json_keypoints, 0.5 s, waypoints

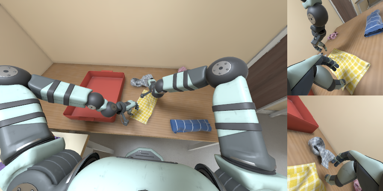R 580 2 92, 30 6 -95, 93 21 30, 34, tips 13 16 104, 20 62 105, 5 62 105, -8 34 55. L 381 89 89, 0 -17 -99, -86 50 -8, 34, tips 12 -16 104, 20 -62 105, 5 -63 105, -8 -34 56. Base. Head 5 55. Camera 127 7 638, 57 5 -82, 9 -100 0
{"right": {"points": [544.2, -5.1, 206.8, 554.9, -4.2, 84.3, 604.9, 7.3, 100.6], "thumb": [12.6, 16.0, 104.2], "index": [20.0, 62.4, 105.2], "middle": [5.3, 62.4, 105.0], "ring": [-8.1, 33.5, 55.4]}, "left": {"points": [381.3, 108.7, 207.3, 357.6, 102.4, 86.7, 403.9, 75.3, 91.1], "thumb": [12.2, -16.0, 104.4], "index": [19.9, -62.2, 105.4], "middle": [5.3, -62.6, 105.5], "ring": [-8.0, -34.2, 56.0]}, "base": [0.0, 0.0, 0.000], "head": [0.088, 0.961]}

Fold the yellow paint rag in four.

{"right": {"points": [568.2, -54.9, 212.7, 561.2, -60.8, 90.0, 602.8, -26.9, 98.0], "thumb": [12.7, 15.3, 104.4], "index": [19.9, 62.7, 105.2], "middle": [5.3, 62.4, 105.1], "ring": [-8.2, 33.6, 54.9]}, "left": {"points": [380.4, 61.9, 208.5, 369.0, 85.2, 88.3, 392.4, 36.6, 88.8], "thumb": [12.2, -15.7, 104.4], "index": [19.9, -62.3, 105.4], "middle": [5.0, -62.0, 105.7], "ring": [-8.1, -33.9, 55.1]}, "base": [0.0, -0.1, 0.000]}
